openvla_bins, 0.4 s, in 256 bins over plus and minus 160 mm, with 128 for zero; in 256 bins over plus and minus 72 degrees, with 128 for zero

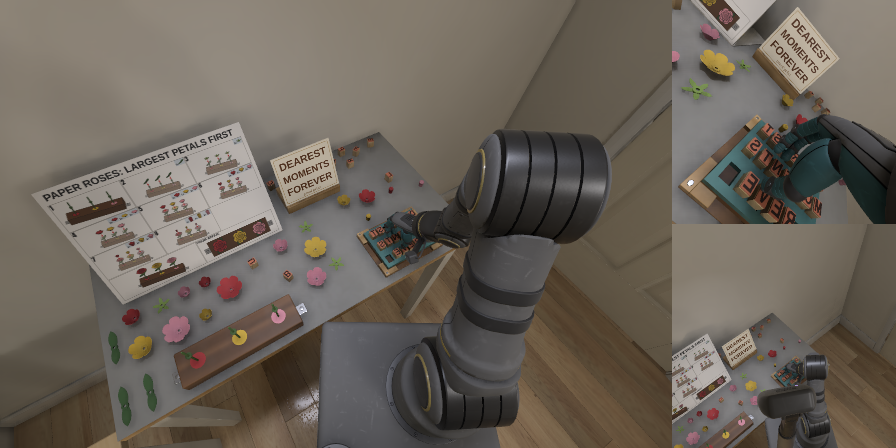R 150 37 771, -2 55 84, -51 -73 46, 30, tips 12 18 105, 20 60 106, 6 61 105. Base. Head 1 57. Camera 737, 0 -54 -84

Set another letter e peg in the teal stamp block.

67 104 143 129 121 112 98 128 128 128 128 128 128 128 128 128 128 128 128 128 128
